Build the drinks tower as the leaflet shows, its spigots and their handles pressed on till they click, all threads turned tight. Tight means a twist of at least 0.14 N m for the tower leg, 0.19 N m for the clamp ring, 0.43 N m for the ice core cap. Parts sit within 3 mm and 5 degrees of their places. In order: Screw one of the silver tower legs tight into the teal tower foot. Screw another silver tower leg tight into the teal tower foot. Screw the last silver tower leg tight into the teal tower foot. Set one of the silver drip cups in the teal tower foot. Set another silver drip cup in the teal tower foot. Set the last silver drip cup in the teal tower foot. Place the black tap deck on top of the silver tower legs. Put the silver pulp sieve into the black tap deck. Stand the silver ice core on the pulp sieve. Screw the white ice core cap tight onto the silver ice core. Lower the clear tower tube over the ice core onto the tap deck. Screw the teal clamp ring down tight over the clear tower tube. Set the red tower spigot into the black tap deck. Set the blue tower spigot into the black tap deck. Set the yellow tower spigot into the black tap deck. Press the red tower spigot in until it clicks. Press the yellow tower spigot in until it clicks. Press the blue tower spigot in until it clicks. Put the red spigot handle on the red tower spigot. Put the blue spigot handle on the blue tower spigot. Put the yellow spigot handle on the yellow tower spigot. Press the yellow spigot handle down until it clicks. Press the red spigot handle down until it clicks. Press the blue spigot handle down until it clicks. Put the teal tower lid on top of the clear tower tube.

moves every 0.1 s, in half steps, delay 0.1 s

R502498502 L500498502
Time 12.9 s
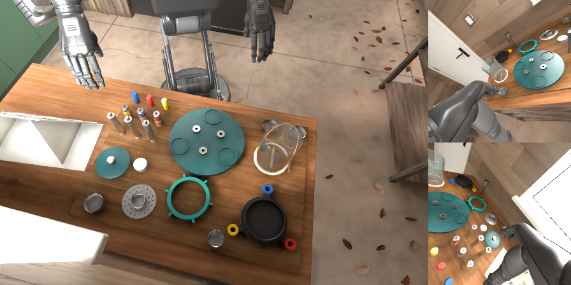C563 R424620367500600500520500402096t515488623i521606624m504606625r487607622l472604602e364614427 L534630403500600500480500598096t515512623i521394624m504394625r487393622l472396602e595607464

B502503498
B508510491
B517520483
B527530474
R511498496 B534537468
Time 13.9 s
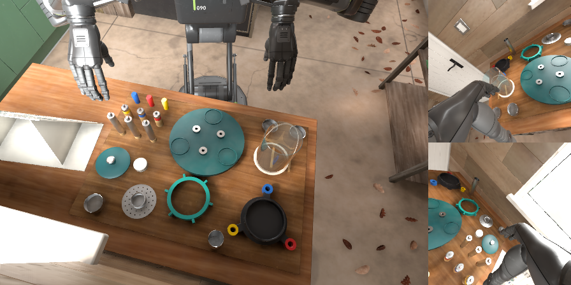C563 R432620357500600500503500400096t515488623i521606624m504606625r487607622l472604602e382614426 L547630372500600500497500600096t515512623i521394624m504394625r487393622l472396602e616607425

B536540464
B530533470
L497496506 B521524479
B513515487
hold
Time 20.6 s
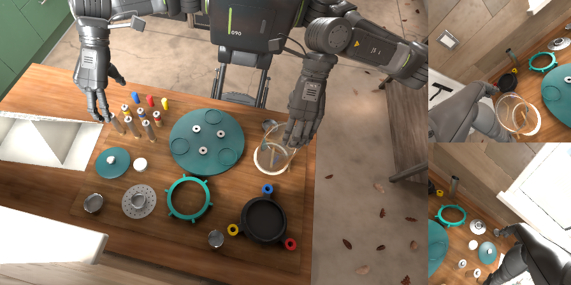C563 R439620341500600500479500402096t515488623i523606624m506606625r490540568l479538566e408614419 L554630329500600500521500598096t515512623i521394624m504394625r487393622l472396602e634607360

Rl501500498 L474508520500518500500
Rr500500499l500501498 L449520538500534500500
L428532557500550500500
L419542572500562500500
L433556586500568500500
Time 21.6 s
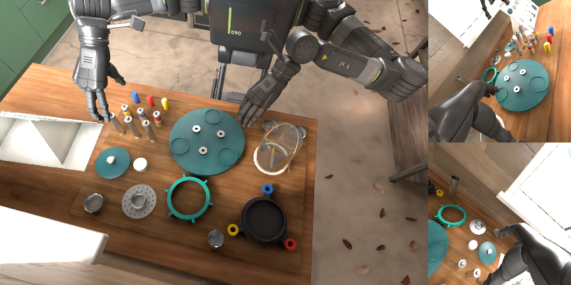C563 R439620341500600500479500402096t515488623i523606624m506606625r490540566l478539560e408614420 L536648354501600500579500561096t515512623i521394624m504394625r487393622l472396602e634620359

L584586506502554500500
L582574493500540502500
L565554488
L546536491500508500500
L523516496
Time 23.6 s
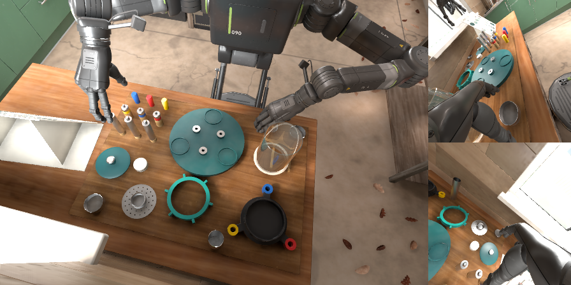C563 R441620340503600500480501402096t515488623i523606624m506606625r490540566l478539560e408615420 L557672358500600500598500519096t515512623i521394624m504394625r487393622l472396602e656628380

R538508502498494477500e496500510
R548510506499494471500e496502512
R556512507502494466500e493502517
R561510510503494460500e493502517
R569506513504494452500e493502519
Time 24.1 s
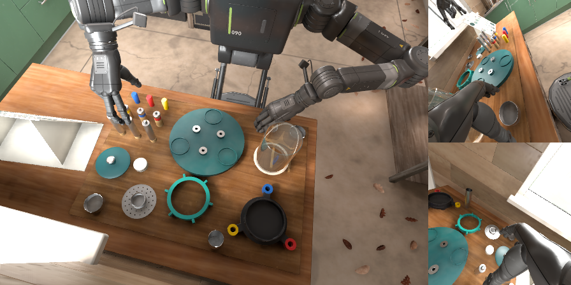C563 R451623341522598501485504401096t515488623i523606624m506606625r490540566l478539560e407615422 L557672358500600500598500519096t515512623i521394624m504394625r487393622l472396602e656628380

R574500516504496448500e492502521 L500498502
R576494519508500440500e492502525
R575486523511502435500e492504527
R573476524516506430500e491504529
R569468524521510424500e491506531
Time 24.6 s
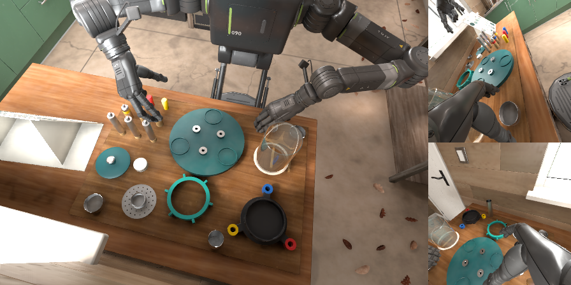C563 R470623345562578507492516402096t515488623i523606624m506606625r490540566l478539560e405615427 L557672358500600500598500519096t515512623i521394624m504394625r487393622l472396602e656628380

R560456520525514419500e491504533
R546450514528518413500e493506531
R532442505533522410500e493506533
R513436496540528405500e494502534
R492436487546530404500e495504532
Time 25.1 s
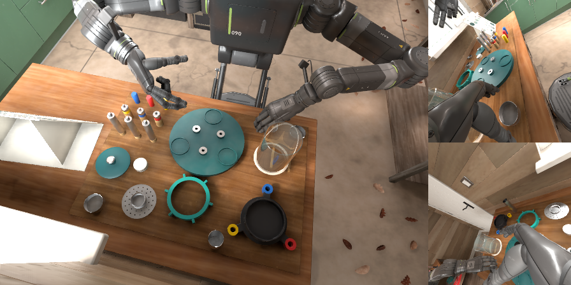C563 R485610349598519508499541409096t515488623i523606624m506606625r490540566l478539560e403616435 L557672358500600500598500519096t515512623i521394624m504394625r487393622l472396602e656628380

R471438477548534403500e494502536
R453444466550536403500e495504532
R437448461550536403500e498498526
R426456457550534405500e499498520
R424462459549532409500e497496518
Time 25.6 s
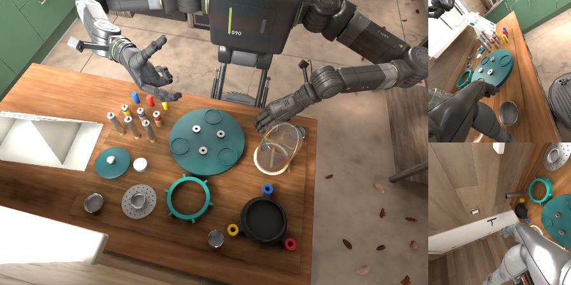C563 R478594342585452477518567428096t515488623i523606624m506606625r490540566l478539560e401617442 L557672358500600500598500519096t515512623i521394624m504394625r487393622l472396602e656628380

R421466461549528411500e498496512
R427468466546524414500
R436466471542520418500
R447472477542516420500
R459476481541512424500e501488494
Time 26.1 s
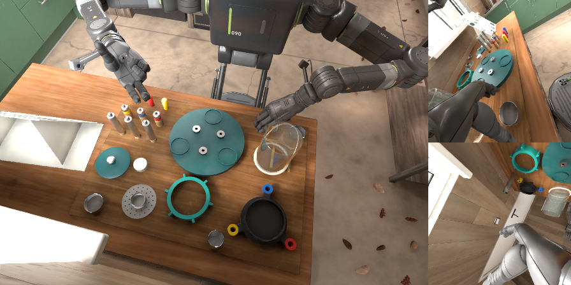C563 R456585330521429433559564450096t515488623i523606624m506606625r490540566l478539560e401615445 L557672358500600500598500519096t515512623i521394624m504394625r487393622l472396602e656628380

R466482482540508428500e502486490
R472494483544506430500e502488486
R474506484546508429500e502484486
R478522484552508430500
R484536485556510430500
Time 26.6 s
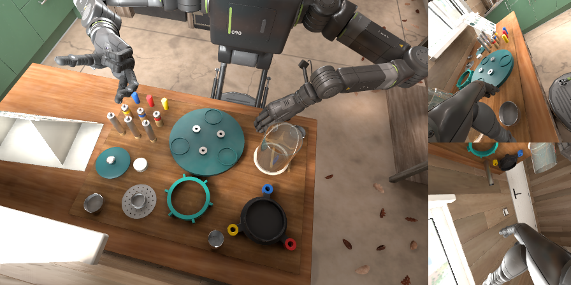C563 R446583324479460411586535463096t515488623i523606624m506606625r490540566l478539560e402612442 L557672358500600500598500519096t515512623i521394624m504394625r487393622l472396602e656628380

R487552490562510433500
R493562495565512436500e504480478
R496568501567514438500e505476481 Le502498500
R500570510569516440500e508474479
R503570521570518445500e508476479 Le500496500
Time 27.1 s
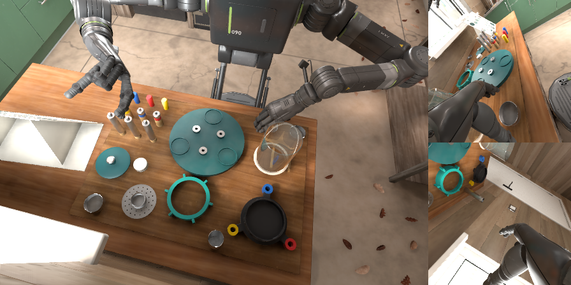C563 R442599321465525410593503464096t515488623i523606624m506606625r490540566l478539560e403607438 L557672358500600500598500519096t515512623i521394624m504394625r487393622l472396602e656628380

R507560530569518449500e509474479
R510556536569518452500e510476477
R514542539564516458500e509476481
R515532543559516463500e509478483
R517522545554516466500e508478487
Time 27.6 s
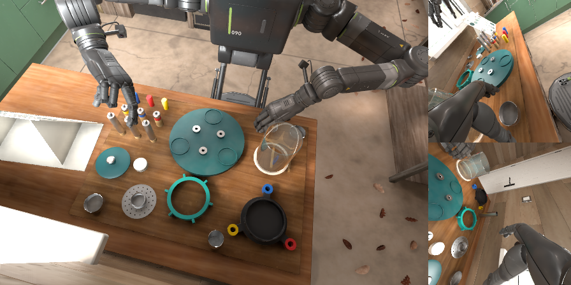C563 R444616329477581447585491449096t515488623i523606624m506606625r490540566l478539560e405601433 L557672358500600500598500519096t515512623i521394624m504394625r487393622l472396602e656628380

R517514543549514472500e508480487
R514506539544510477500e508482489
R513500534537508482500e508482489
R511498530531508485500e506488491
R510494526524506488500e505488495
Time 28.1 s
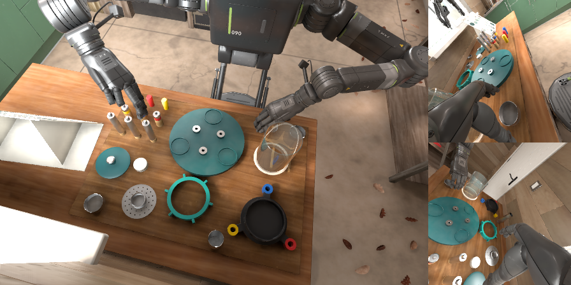C563 R448621340493599485578496437096t515488623i523606624m506606625r490540566l478539560e407596430 L557672358500600500598500519096t515512623i521394624m504394625r487393622l472396602e656628380

R507494519518504491500
R504496515513504494500
hold
hold
R502496502
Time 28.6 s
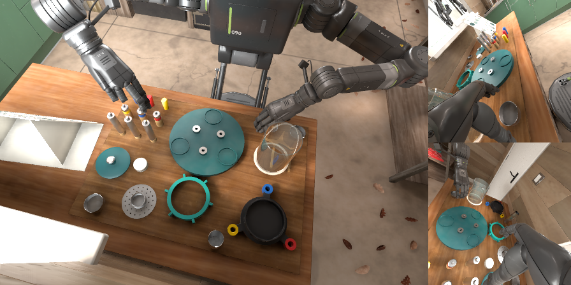C563 R449620345500600500575500434096t515488623i523606624m506606625r490540566l478539560e408595429 L557672358500600500598500519096t515512623i521394624m504394625r487393622l472396602e656628380

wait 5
R501496504
hold
hold
hold
R502534502t500503501i500494501m500497500
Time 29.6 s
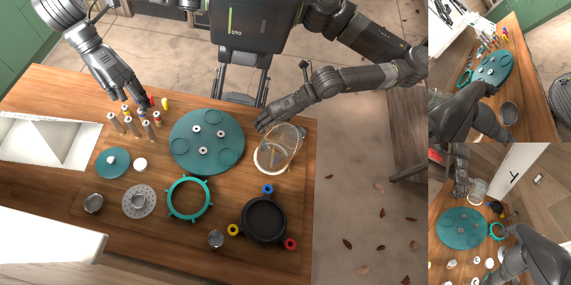C563 R449620345500600500575500434096t515488623i523606624m506606625r490540566l478539560e408595429 L557672358500600500598500519096t515512623i521394624m504394625r487393622l472396602e656628380

R502572502t500508501i500489501m500492500
R500606502t500512501i501486501m500488500e488534512
R500608502t500512500i501488500m500488500
R500592502t500511500i500489500m500488500
R502568502t500512500i500489500m500488500
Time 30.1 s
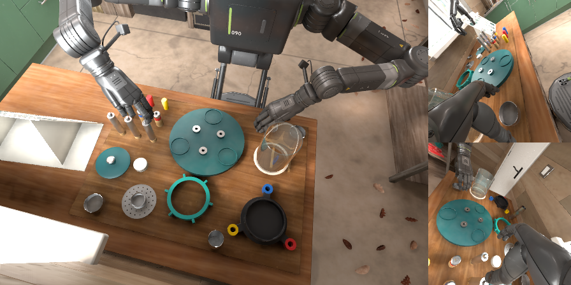C563 R449640345500600500575500434074t515501624i524589626m506593625r490540566l478539560e406600431 L557672358500600500598500519096t515512623i521394624m504394625r487393622l472396602e656628380

R502536502t500514500i500490500m500488500
Rt500505500i500495500m500494500
Rt500503500i500497500m501495500
Rt500503500m501496500
Rt501514499i499492499m500493499r500500499l501500499
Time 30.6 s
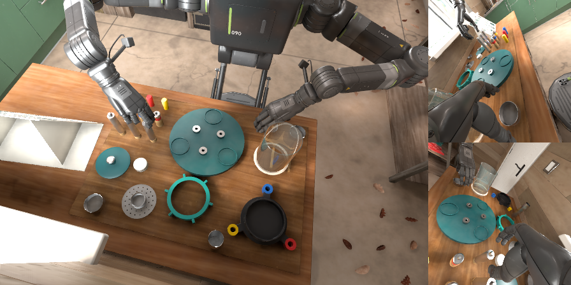C563 R449647345500600500575500434050t515513624i524578626m506579625r490540566l478539560e405604432 L557672358500600500598500519096t515512623i521394624m504394625r487393622l472396602e656628380

Rt500501500i500499500m500499500r500500501
R502508500t500503500i500496500m500495500r500500501
R504524501t499502500i500496500
R504540501i500495500m500495500
R502546502t500504500i500495500m500495500
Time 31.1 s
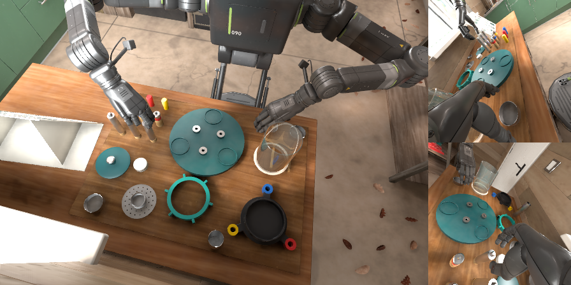C563 R450650345500600500575500434035t515521624i523571625m507572625r490540566l479539559e405605432 L557672358500600500598500519096t515512623i521394624m504394625r487393622l472396602e656628380

R500544502t500504500i500495500m500495500
R500538502i500495500m500495500e498506502
R502524502t500504500i500495500m500495500
R502510502t500504500i500495500m500495500
R502500502t500504500i500495500m500495500
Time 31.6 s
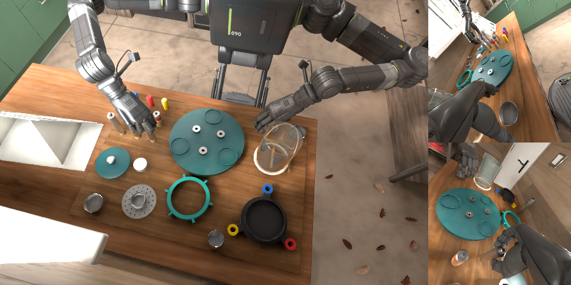C563 R450659345500600500575500434022t515527624i524564625m506564625r490540566l479539559e404607432 L557672358500600500598500519096t515512623i521394624m504394625r487393622l472396602e656628380

Rt500504500m500495500
Rt500502500m500499500
Rt501509497i499495498m500497498r500500498l500500499
Rt501515496i499493498m499494497r500500497l500500497
R502494502500498500500i499493497r500500497l501500497
R502468502500494500500t501515496i499492497m500493497r500500497
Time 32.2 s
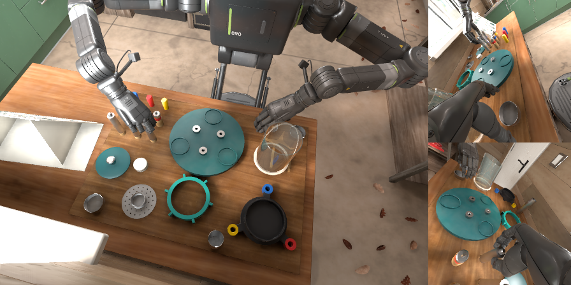C563 R450659345500600500575500434017t515529624i524561626m506561625r490540565l479539558e404607432 L557672358500600500598500519096t515512623i521394624m504394625r487393622l472396602e656628380

R508438501500484500500r500500497l501501497
R534424502498462500500r500500497
R562430502500438500500i498493498r500500497l500500498
R585448502500424500500r500501497l500500498e531478424
R595460503500420500500e541474413
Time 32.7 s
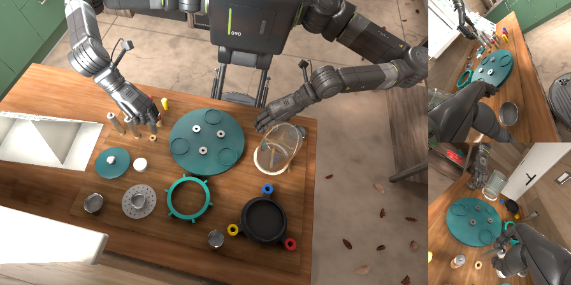C563 R455647345500600500588500453016t515529624i524560625m507561625r490540560l479540554e406604426 L557672358500600500598500519096t515512623i521394624m504394625r487393622l472396602e656628380

R601470504500420500500
R603474505500422500500t502514496r500501498l500501499
R603480505500422500500
R603482505500420500500e574488405
R602486507500420500500r499501499l500501499e584488406
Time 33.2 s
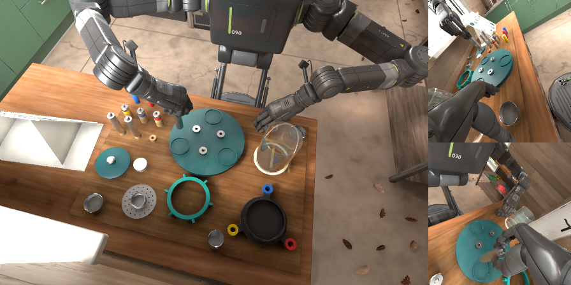C563 R479640346500600500599500517017t515529624i524561625m507561625r490541557l479541552e418600405 L557672358500600500598500519096t515512623i521394624m504394625r487393622l472396602e656628380

R603490505500420500500e594492410
R603496505500420500500e601496417
R598510506500422500500e606504422
R578532505500426500500e596516437
R556552505500432500500e581530449
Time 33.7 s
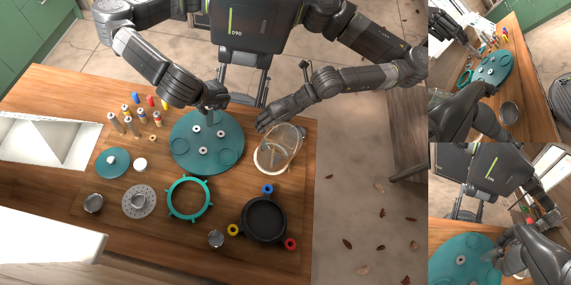C563 R504639348500600500566501575017t515529624i524561625m507561625r490542556l478542551e441599385 L557672358500600500598500519096t515512623i521394624m504394625r487393622l472396602e656628380

R528556503500448500500e554530468
R510546504498466500500e529524483
R500526502498484500500e511512494
hold
hold
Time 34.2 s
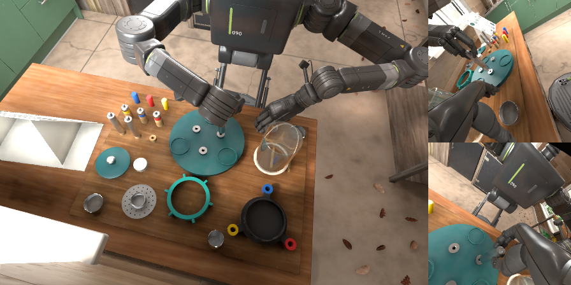C563 R511651348500600499533501594017t515529624i524561625m507561625r490542556l478542551e453604377 L557672358500600500598500519096t515512623i521394624m504394625r487393622l472396602e656628380

hold
hold
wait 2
R495498503
hold
hold
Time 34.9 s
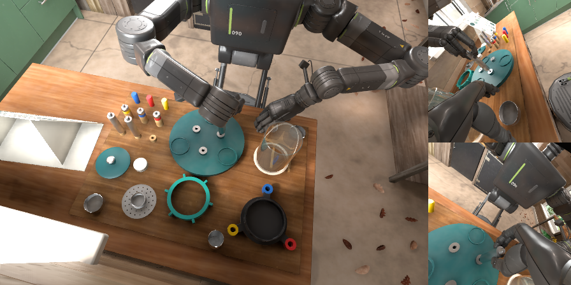C563 R511651348500600499533501595017t515529624i524561625m507561625r490542556l478542551e454604377 L557672358500600500598500519096t515512623i521394624m504394625r487393622l472396602e656628380

hold
hold
R498502502
R496506501502500502500
R496508501
R497508504
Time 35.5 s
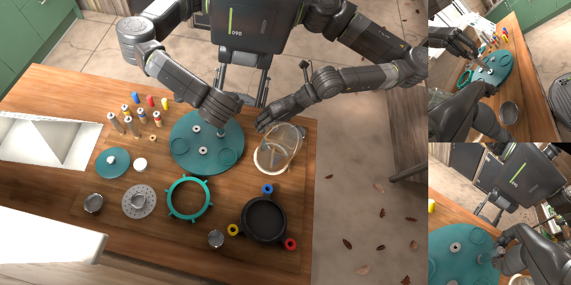C563 R511652348499600500533501595017t515529624i524561625m507561625r490542556l478542551e453605377 L557672358500600500598500519096t515512623i521394624m504394625r487393622l472396602e656628380

R499510504
R499510504
R498508502
R498508502
hold
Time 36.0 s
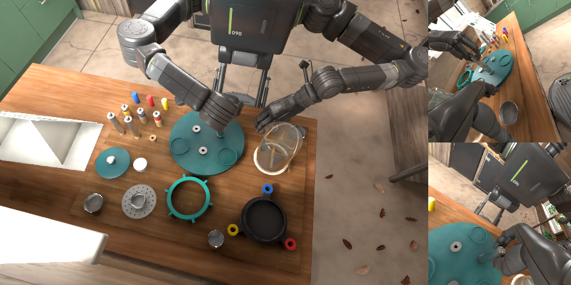C563 R511655348499600500533500595016t515529624i524560625m507561625r490542556l478542551e453607377 L557672358500600500598500519096t515512623i521394624m504394625r487393622l472396602e656628380

R498498502
hold
R497498504
R497498504
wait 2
R496498501500522498500
R496498501500548498500t502522493i498489496m499490496r500501500
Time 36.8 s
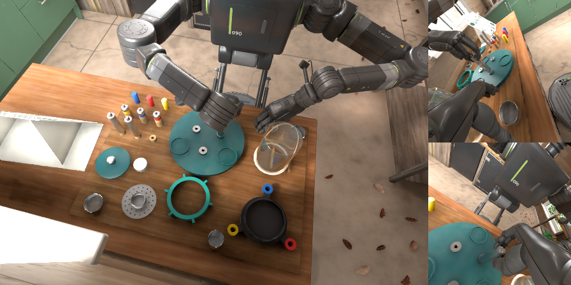C563 R511655348499600500533501595016t515529624i524560625m507561625r490542556l478542551e453607377 L557672358500600500598500519096t515512623i521394624m504394625r487393622l472396602e656628380

R496498499498582498500t503526490i498487495m499488495e431500535
R496498499498606500500t504526490
R496498501500620500500i498487495m499487494e407484562
R496498501500624500500i497486495
R494498501498624500500e421458574
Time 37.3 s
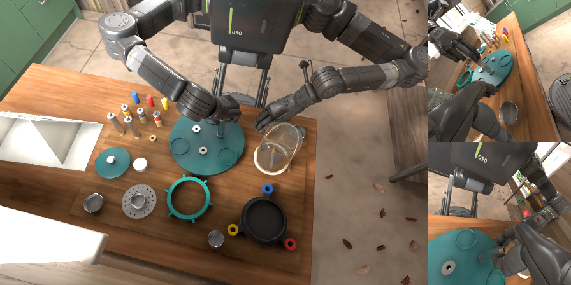C563 R511655348499600500584501554015t515531624i525560625m506562625r490543556l478542551e438606385 L557672358500600500598500519096t515512623i521394624m504394625r487393622l472396602e656628380

R495498503498620498500
R495498503498608498500e466422561 Le500496500
R495498503498594498500
R496498501500586500500
R495498503500578500500e532398530
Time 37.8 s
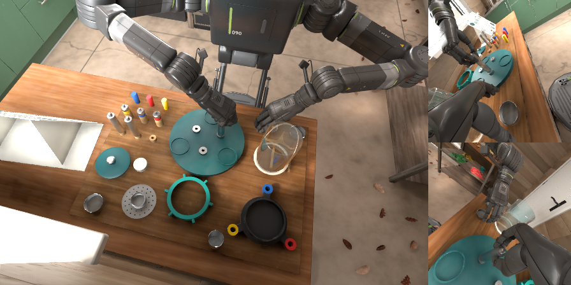C563 R511655348500600500594500465015t515531624i524561626m506562625r490543556l478542551e426592399 L557672358500600500598500519096t515512623i521394624m504394625r487393622l472396602e656627380

R495498503500572500500
R495498503498566502500e541432511
R495500503500568502500e523476496
R495500503500578502500e509512479
R495500503500588502500e518520464
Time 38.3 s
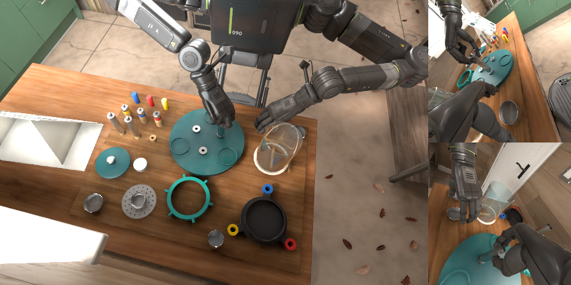C563 R511655348500600500558500418015t515531624i524561626m506562625r490543556l478542551e433575403 L557672358500600500598500519096t515512623i521394624m504394625r487393622l472396602e656627380

R495498503500602502500
R495498503500614502500
R495498503500622502500e608468449
R495498503500626502500
R495498503500626502500e615484454
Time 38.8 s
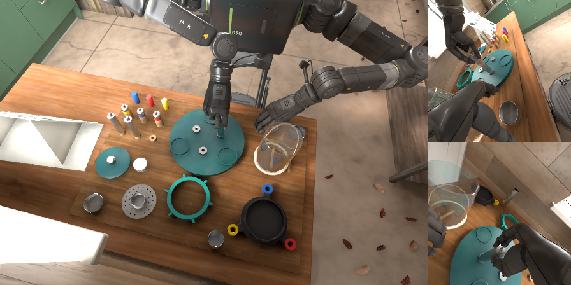C563 R511655348501600501478501403015t516531624i524561626m506561625r490543556l478542551e446574394 L557672358500600500598500519096t515512623i521394624m504394625r487393622l472396602e656627380

R497498504500624502500
R497498504500622502500t501524491i497485494r500500499
R497498504500624502500e586514470
R497498504502598500500e564508482
R499498504500556500500
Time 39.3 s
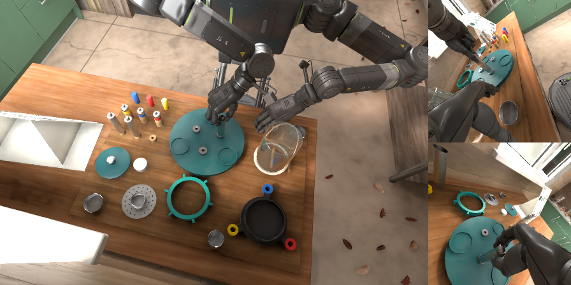C563 R511655348500600500405500470015t517530624i524560625m506560625r490543556l478542551e470574384 L557672358500600500598500519096t515512623i521394624m504394625r487393622l472396602e656627380

R497498504500518500500
hold
hold
R500498502500500500500t500525491m500488495
hold
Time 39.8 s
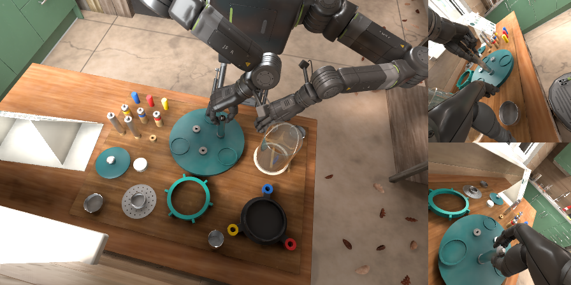C563 R511655348500600500400500494015t516530624i524560625m506560625r490543556l478542551e475574384 L557672358500600500598500519096t515512623i521394624m504394625r487393622l472396602e656627380

hold
hold
R500498502500500500500
hold
hold
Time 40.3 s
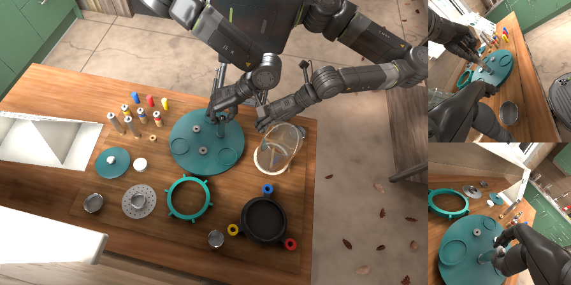C563 R511655348500600500400500495015t516530624i524560625m507561625r490543556l478542551e475574383 L557672358500600500598500519096t515512623i521394624m504394625r487393622l472396602e656627380

hold
Rt501524491i497487495m499488495
R497498504500494500500t500512497i498494498m500494498
R497498506500490498500t500499500i501500500m501500500
R499498506500490498500i500501500m500501500
R499498504500488500500t499499500i500501500m500502500
R497498504500472500500t499498500i499502500m500502500
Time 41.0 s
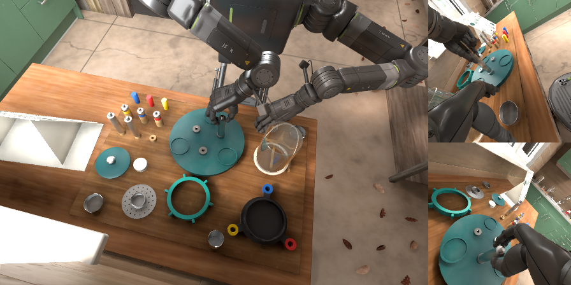C563 R511655348500600500401500490019t516528624i525562626m507562626r490543556l478542551e474574384 L557672358500600500598500519096t515512623i521394624m504394625r487393622l472396602e656627380

R497498504500450500500t499497500i500502500m500503500
R497498504498420500500t499496500i499506500m500506500r500498503l500499501
R498498502498396500500t500498500m500504500r500498506l501498505e439482528
R498498502500382498500i499503500r500499505l500499504
R496498501500380500500t500501500r500500503l500499503e402498539
